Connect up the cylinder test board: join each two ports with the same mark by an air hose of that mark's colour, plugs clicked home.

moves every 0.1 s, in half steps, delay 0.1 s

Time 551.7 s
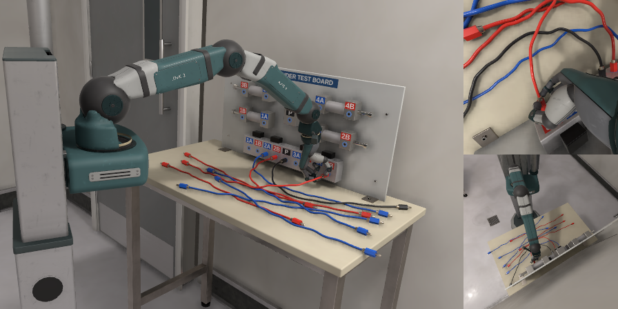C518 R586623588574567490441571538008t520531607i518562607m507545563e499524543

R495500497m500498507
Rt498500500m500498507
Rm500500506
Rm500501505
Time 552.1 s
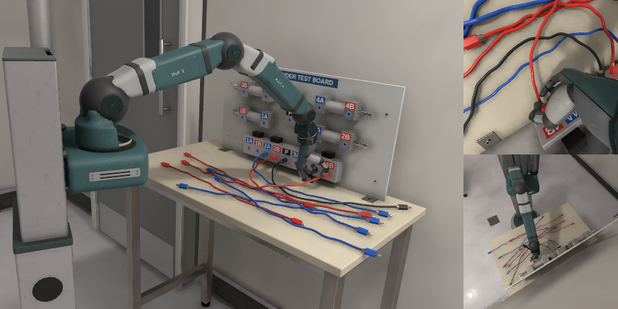C518 R583623586575565489443571541007t519530606i518563607m507543569e498521542

Ri499501500
hold
hold
hold
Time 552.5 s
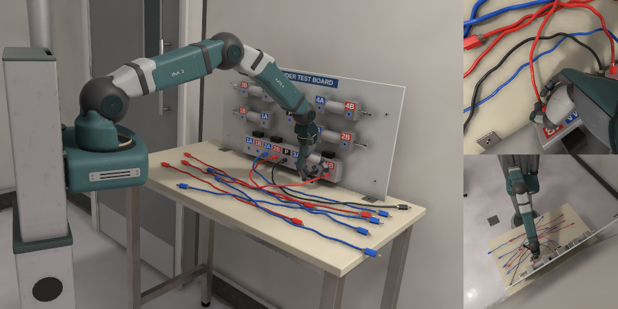C518 R583623586575566489443571541008t518530606i518563608m507544574e498521542

hold
hold
hold
hold
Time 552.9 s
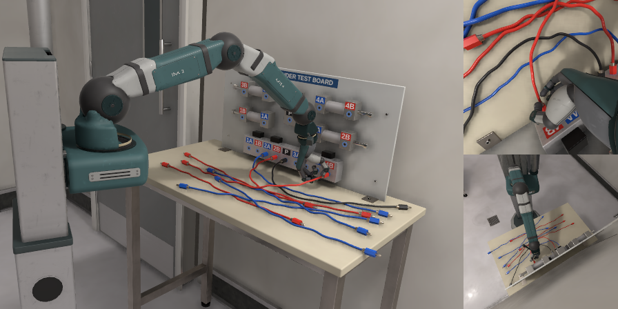C518 R583623586575566489443571541008t518530606i518564608m507544574e498521543

hold
Rt500505500i501495500
hold
hold
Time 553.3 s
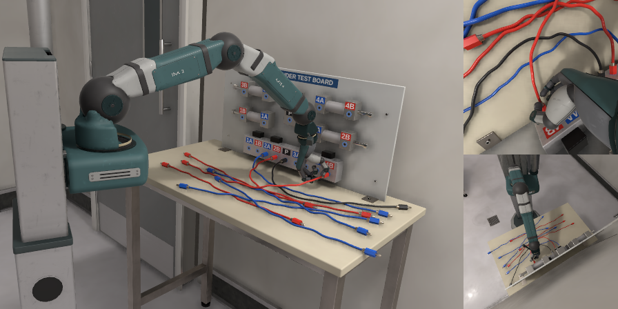C518 R583623586575566489443571541007t518531606i518563608m507544574e498521543

Ri501495500
Ri500495500
Rt500497500i500495500
Rt500496500i500495500
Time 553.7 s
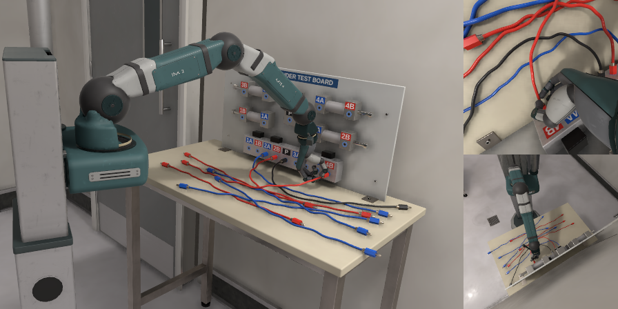C518 R583623586575566489443571541000t518536606i519556608m507544574e498521543

Ri501495500
Ri501495499
Ri501495499
Rt500503499i500498498
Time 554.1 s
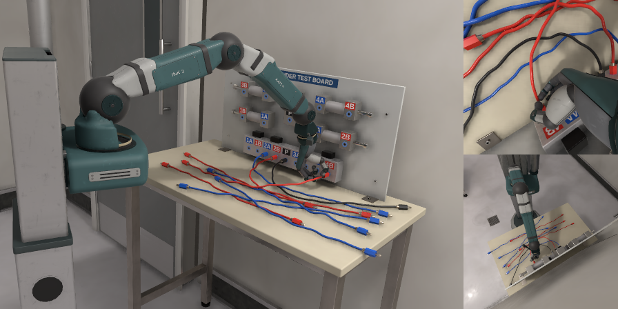C518 R583623586575566489443571541000t518532606i519551608m507544574e498521542

Rt501511496i502492494m500500498
Rt501513495i502490493m500500497
Rt501512495
R502500500i503489493m500500497
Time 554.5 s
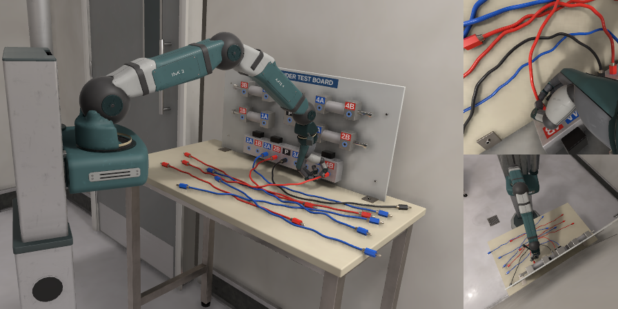C518 R583623586575566489443571541000t518535606i519550608m507544572e498521542

R505500505t501512494i503488492m500500497
R508500508t501513493i503487491m500500497
R512500511500500500500t501516492i503485489m500500497
R515498514t502518490i504483487m500500497
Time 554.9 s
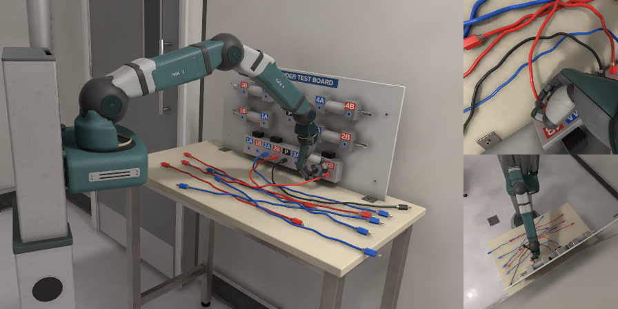C518 R583623586574566489443571541000t518535606i519550608m507544569e498522543

R516498517t502520488i505481485m500500497
R518498519t502522486i505479483m500500497
R519500523t502524484i505478481m500500497
R522498526m500501498
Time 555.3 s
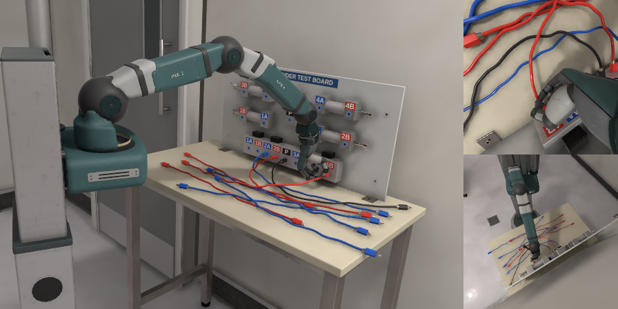C518 R584623586574566489443571542000t519535605i519550607m507544565e499524543

R521500522
R523498522
Rm500500499
R516500517
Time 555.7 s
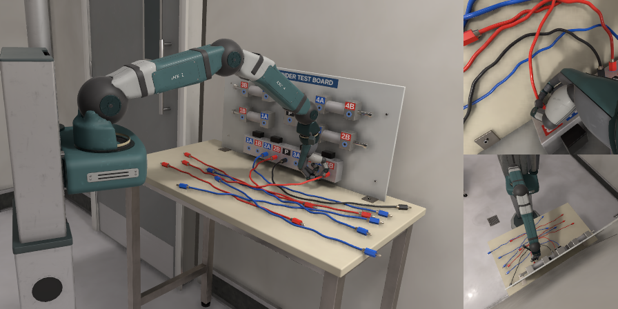C518 R585623588574566489443571542000t520536605i520550607m507545563e499526544

R505500505
R499500498
R497500495t502524484
R497500495i506478480
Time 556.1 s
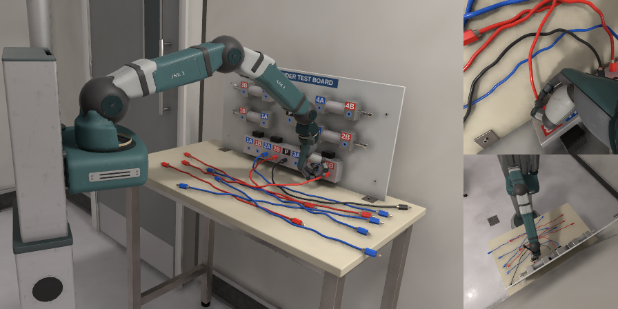C518 R584623588575566489444571542000t519536606i520550608m507545562e498523543

R499500496t502525483i506477479
R499500496t502523485i506479481
R499500496t502525483i506477479
Rt502525482
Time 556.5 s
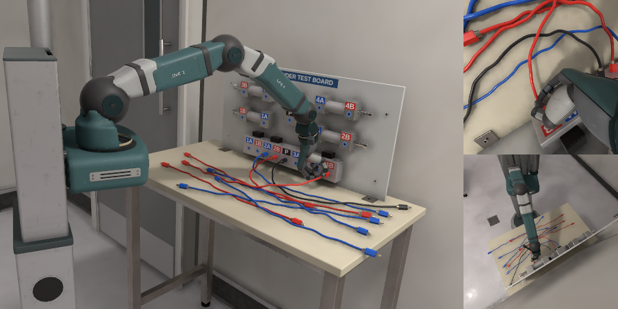C518 R584623587575566489443571541000t519536606i519550608m507545562e498522543

R499500496
hold
hold
Ri506477478
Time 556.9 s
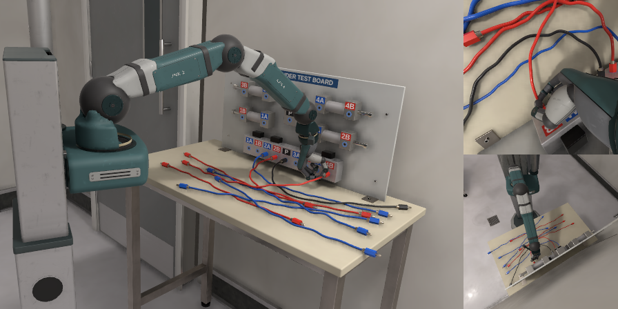C518 R584623587575566489443571541000t519536607i519550609m507545562e498522543

R500500500t502525482
hold
R499500498
hold
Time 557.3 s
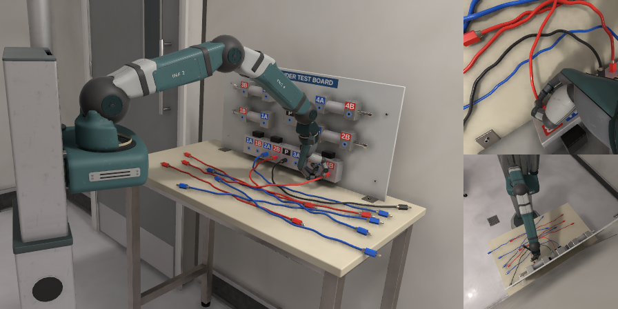C518 R584623587574566489443571541000t519536607i519550609m507545562e498523543

R500500500
hold
hold
hold
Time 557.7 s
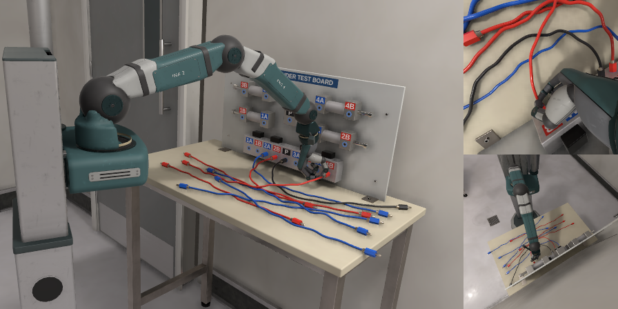C518 R584623587574566489443571541000t519536607i519550609m507545562e498523543

hold
hold
hold
hold
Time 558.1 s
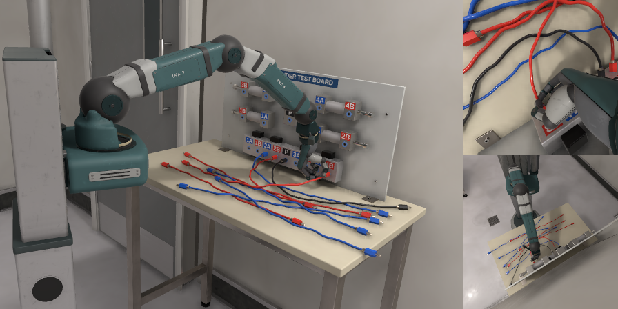C518 R584623587575566489443571541000t519536607i519550609m507545562e498523543

hold
Rt502522485i505480482m500500501
Rt500509493i502495492m500500502
Rt498494500i498514499m499499507
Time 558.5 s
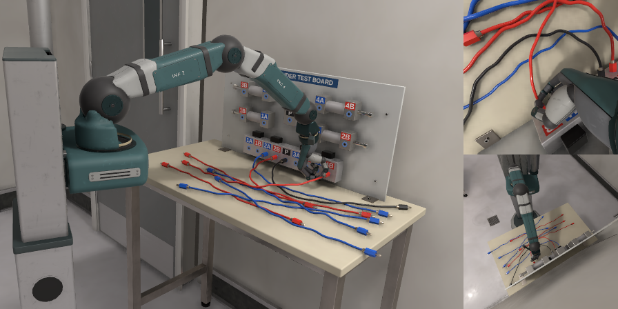C518 R584623587575566489443571541000t519536607i519550609m507545563e498523543

Rt498487501i498521499m499499510
Rt497485502i497522500
Rt499488501i499512500m500500505
Rt499496499i499503500m500500503
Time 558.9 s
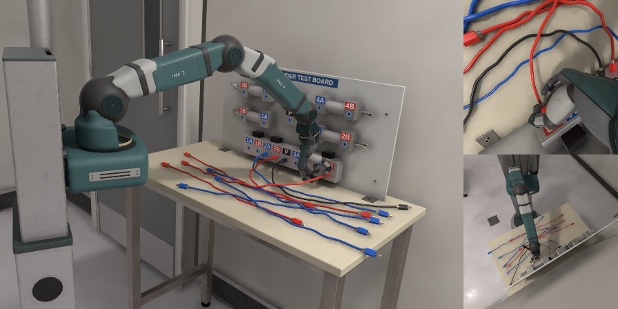C518 R584623587575566489443571541018t517524607i517571607m506544572e498523543

Rt500499499
R488490499m500500501
R470476497500498500500i500499500
R450460485
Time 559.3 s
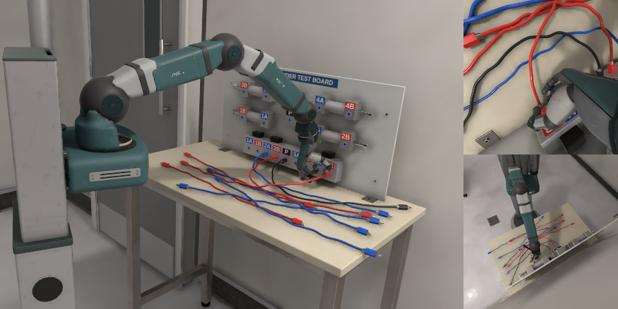C518 R583622587575566489443571541021t517522606i517572607m506543575e498522543

R436450469502504500500
R429454470506514501500
R431466489512526501500
R436478509516534502500
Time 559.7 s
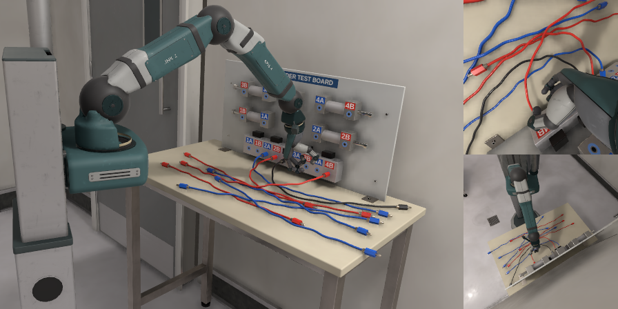C518 R569613582574566487446570547021t517522606i517571607m506543575e491505540

R441484520517536504500
R447486524517534504500
R448488526517534504500
R448488526519534505500
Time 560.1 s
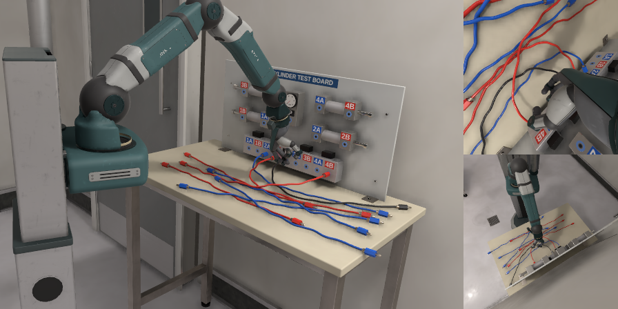C518 R557609585568570478459561567021t517522606i517571607m506543575e483496539

R448488526519534505500
R448488526519532505500
R448488526519532507500
R448488526521532507500
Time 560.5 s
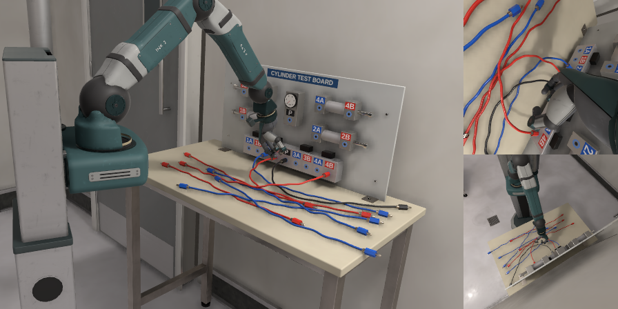C518 R546607590559576473475549583021t517522606i517571607m506543575e477491540

R449488524521532507500
R449488524520532509500
R449488524522532510500
R449488522522532510500
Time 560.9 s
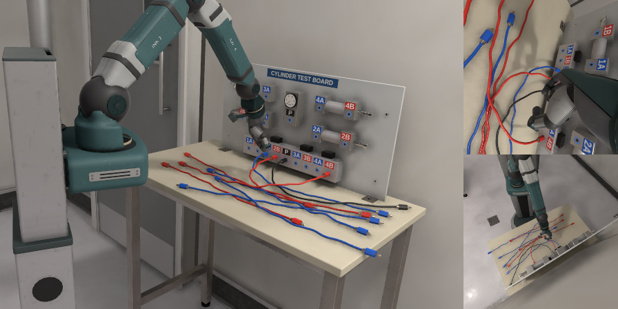C518 R535605595548583472494535594021t517522606i517571607m506543575e472487540

R449488522522530512500
R449492522522530512500
R450494525522530512500
R451498523521528514500
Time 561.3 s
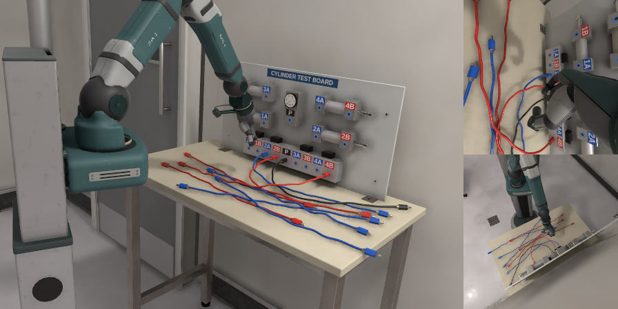C518 R524603600535591477513520597021t517522606i517571607m506543575e466483539

R449500522521528514500
R449504520523528514500
R449506520523528516500
R449508520523528516500
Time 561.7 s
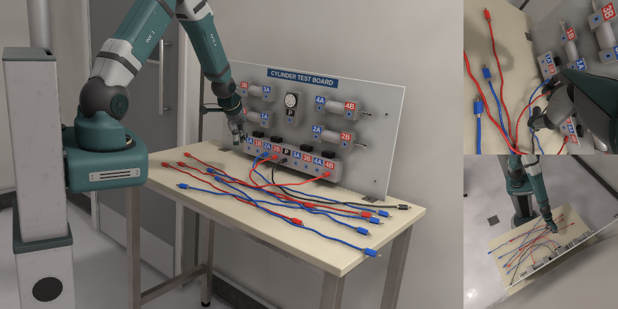C518 R513604604521597486532506595021t517522606i517571607m506543575e462482539

R449510520523526516500
R449510522522526518500
R449512520522526520500
R449512520524526520500
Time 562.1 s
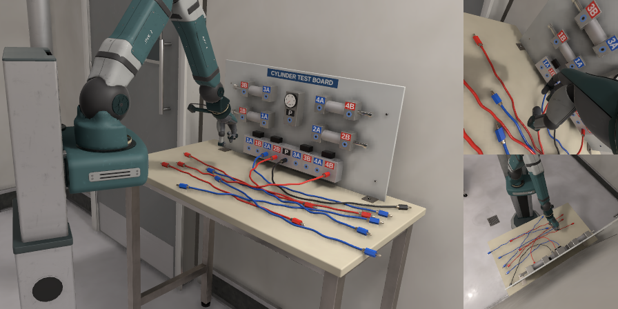C518 R502606609507600500550497587021t517522606i517571607m506543575e459481541

R449512520524524520500
R449512520524524520500
R449512520523524522500
R450512518523522522500
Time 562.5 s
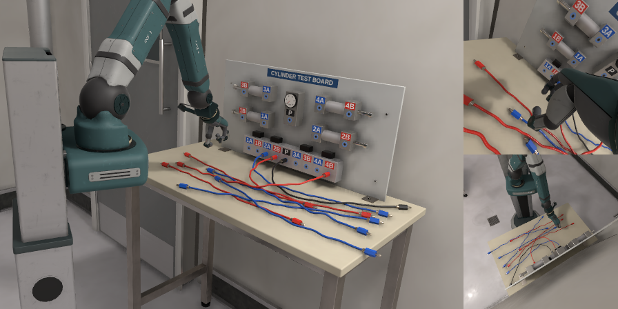C518 R491608614494598516565491575021t517522606i517571607m506543575e457482544

R450512518521522522500
R449512520523520524500
R448514520522520526500
R450518518520520526500
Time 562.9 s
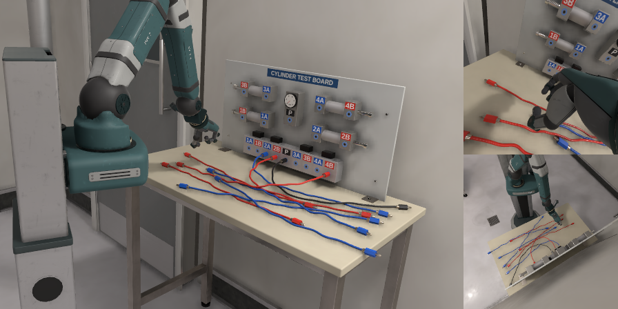C518 R481611618482592534578493562021t517522606i517571607m506543575e455484548

R452524519520518526500
R459534514517514521500
R473546510511510515500
R484542506506506508500
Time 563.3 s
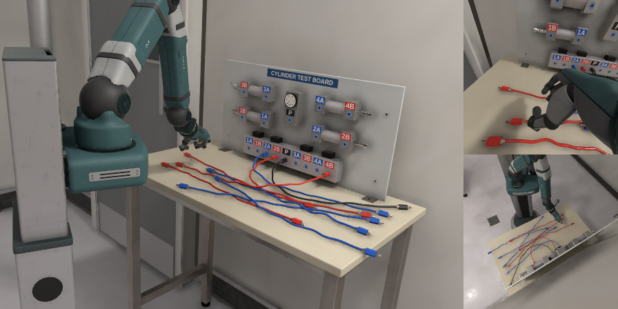C518 R471616622472583548585499552021t517522606i517571607m506543575e454489555

R493522502503502503500
hold
hold
hold
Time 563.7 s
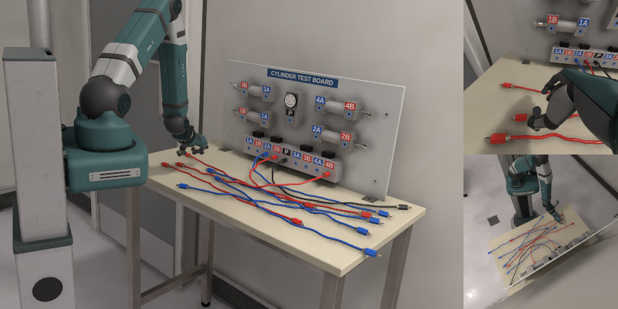C518 R470620622470581550586500551021t517522606i517571607m506543575e454494559

R496516501t501505500i501495500
R489532501500498500500
R487540503
R489540501500498500500t500502500i500497500
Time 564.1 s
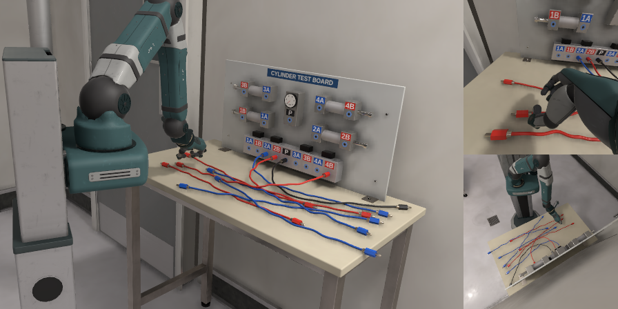C518 R468625623470581550586500552015t517526606i518567607m506543575e455497562

R492540500500498500500t500502500
R496534501t500502500
R498526500t500499500i500498500
R500518500t500504498i501494498m500500497
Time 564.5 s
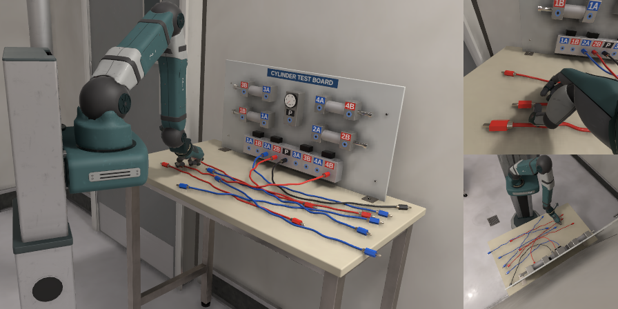C518 R467632623469581549585500553011t517528606i517565607m506543575e455504567

R500510500t500501500i500498500m500500499
Rt500505498i501496498m500500498
Rt500500501i500503501m500500502
hold
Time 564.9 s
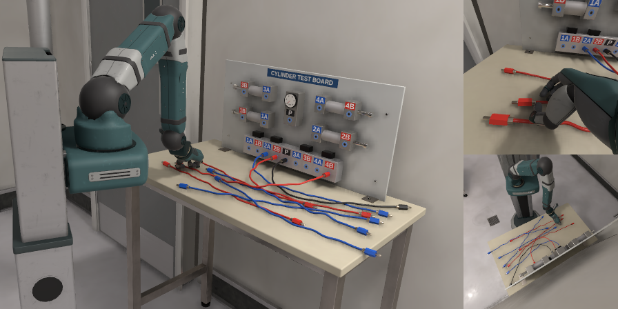C518 R467634623469581549585500553007t518530605i518562606m506543573e456506568

Rt499498502
hold
hold
hold
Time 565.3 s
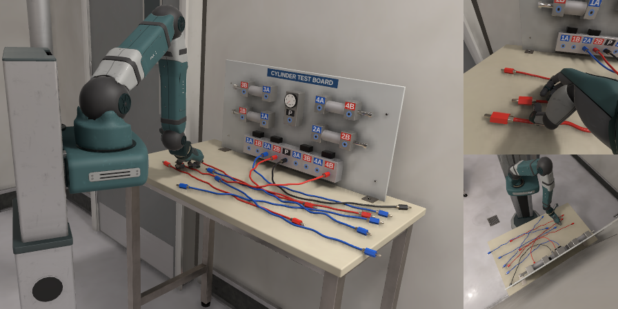C518 R467634623469581549585500553010t518529607i518565607m506543574e456506568

Rt499502500i500498500
Rt499505499i500495500
Rt500505499
Ri500495500
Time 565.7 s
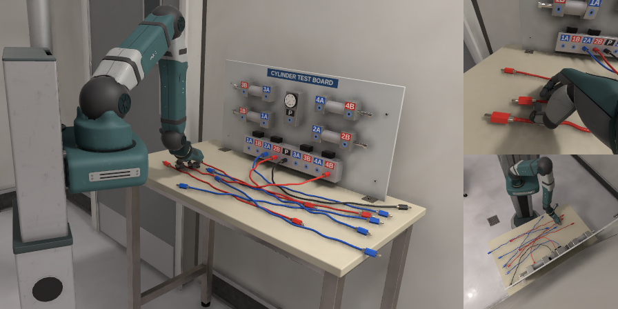C518 R467634623469581549585500553007t518531607i518562608m506543574e456506568

Ri500495500
Rt499503500i500495500
Rt499498500i501495500
Rt499497500i501495500
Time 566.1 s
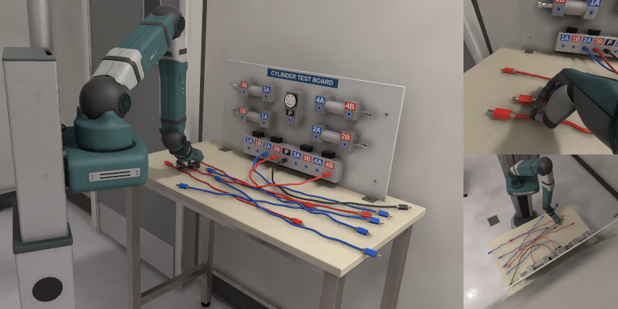C518 R467634623469581549585500553001t518534607i518556608m506543574e456506568

Ri501495500
Ri500495499
Ri500495499
Rt499501500i500499499
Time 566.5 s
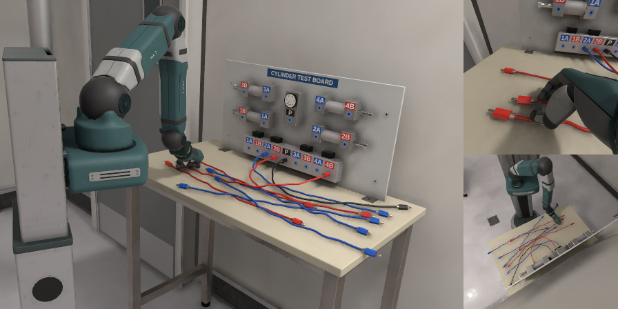C518 R467634623469581549585500553001t518531606i519552608m506543574e456506568

Rt500504499i501497498m500500499
Rt500505498i501496497m500500498
Rt500505498m500500497
R500484500t500505498i501495497
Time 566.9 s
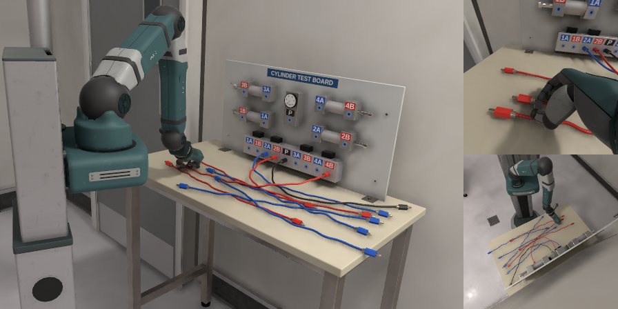C518 R467634623469581549585500553000t519534606i520550607m506543573e456506568

R502460500t499506497i501493496m500500497
R509440515t500506497
R516432533t500507496i501492495m500500498
R529446557498500500500t499508496i500492495
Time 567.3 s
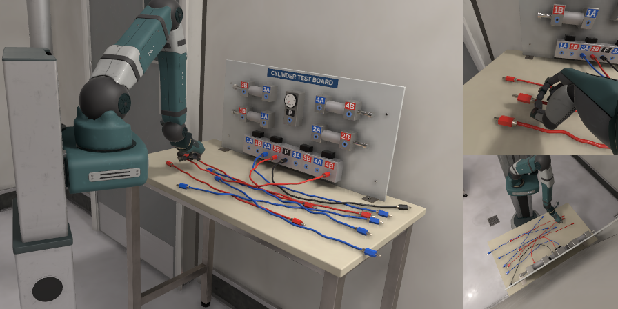C518 R468625625469581550585500552000t519534606i521550608m506543570e455500564

R542470579i501491494m500501499
R549488591t500509495
R551498593500502500500t500510495i502490493m500500499
R549506591i502489493
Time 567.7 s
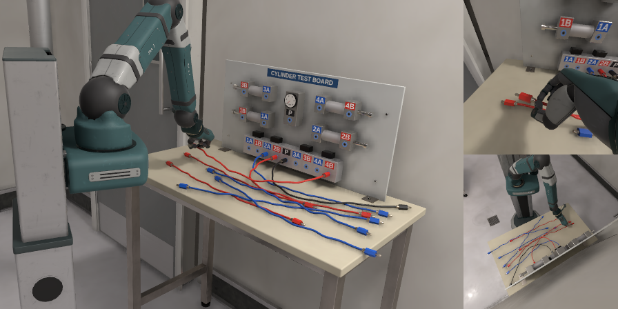C518 R476620642470582549585501552000t518535606i519550608m506544569e455498563

R550514589500500498500t500511494
R543532575499500498500t500512494i502488492
R532552553t500513493i502488491
R520560528i503487491
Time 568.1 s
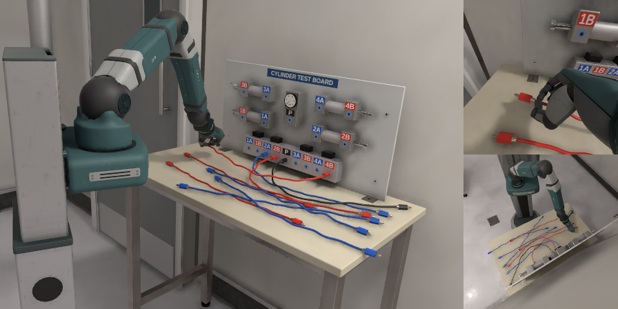C518 R485624659471583548586501552000t519534607i520550608m506544568e458509569

R510554509t501514492i503487490m500500499
R504534499t501515492i503486490
R500516498i503486489
R500504498t501516491
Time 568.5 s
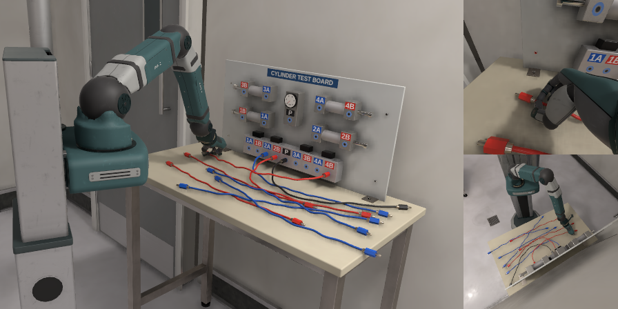C518 R487634661471583548586500552000t519535607i519549608m506544567e460519573

Ri504485488
Rt501517490m500501499
Ri504484487
Rt501518489
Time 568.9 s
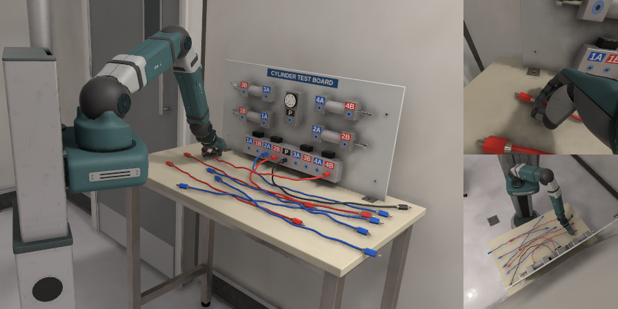C518 R487634661471583548586500552000t519535607i519549608m506544567e460519573

Ri504483486
R502500499t501519489m500500499
Rt501519488i504482485
Rt502520488
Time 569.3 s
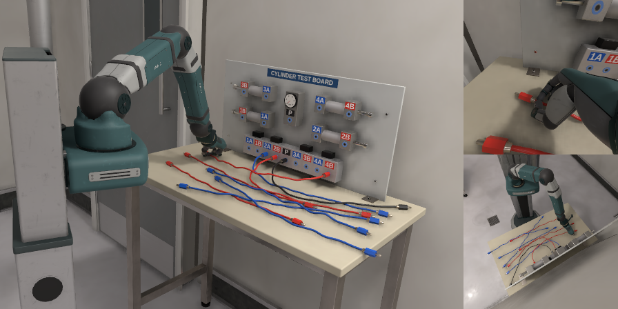C518 R487634661471583548586500551000t519535607i519549608m507545566e460519573

R500500500t502520487
Rt502521487i505481484
Rt501520487i504482484
Rt501512493i502492491m500500502
Rt499499499i499509498m500501504
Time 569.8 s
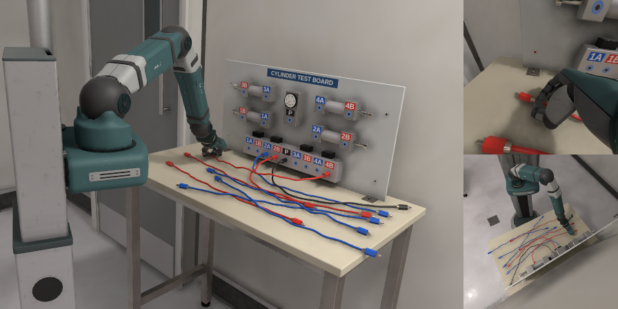C518 R487634661471583548586500551000t518535607i519549608m507544565e460519573

Rt499491501i498518500m500500505
Rt498488502i497519500
Rt499490502i498513501m500500502
Rt499496499i499504500m500499504
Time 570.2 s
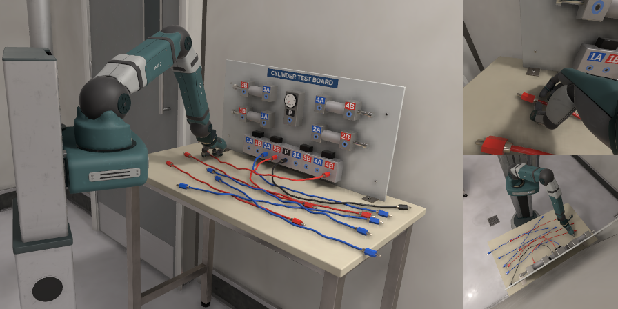C518 R487634661471583548586500551011t518529607i518565607m507545570e460519573

hold
R500492498
R503472495
R513454483499500496500
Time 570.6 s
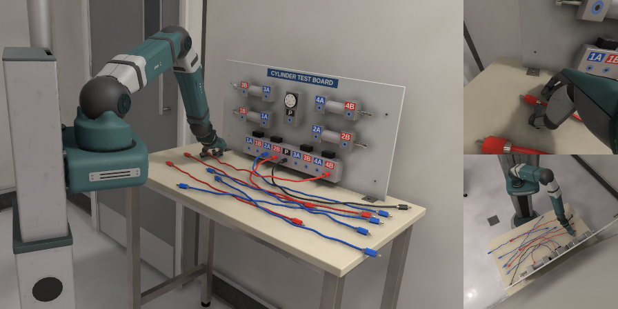C518 R487633661471583548586500551016t517525606i517569607m507544574e460519573

R529450458496498491500
R545458435491496485500
R557472422490496483500
R561484414488496481500
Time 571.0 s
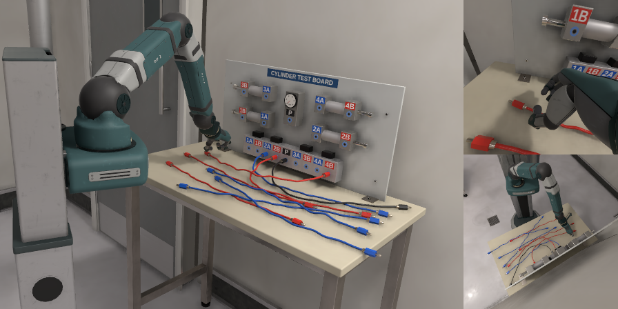C518 R493624653476586546585496552016t517525606i517569607m507544574e462509567

R563490413488496481500
R563492413488498481500
R564492411486498480500
R566492411486498480500
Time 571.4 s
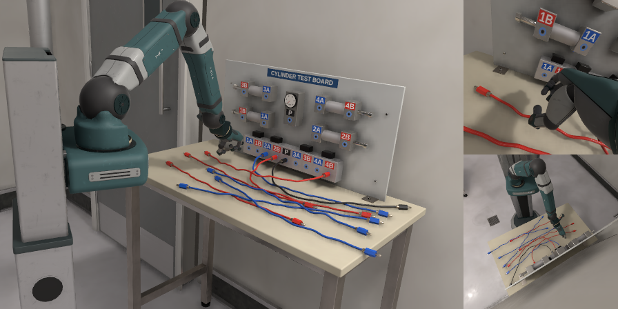C518 R506622635488592538583488555016t517525606i517569607m507544574e468502559

R566492409486498482500
R566494409484500483500
R566494411484500483500
R566494411484500483500
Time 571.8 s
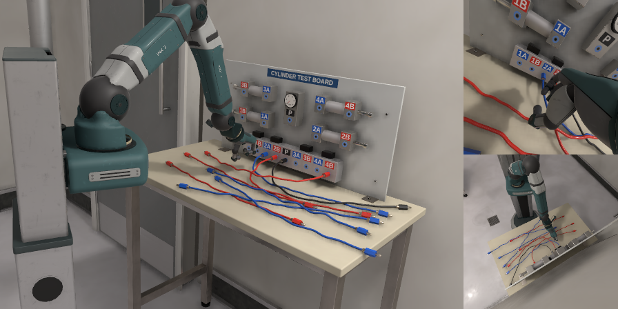C518 R520620616500596529580483557016t517525606i517569607m507544574e473497551

R566492411484500483500
R566492411483500485500
R566494409481500485500
R566492409481500485500
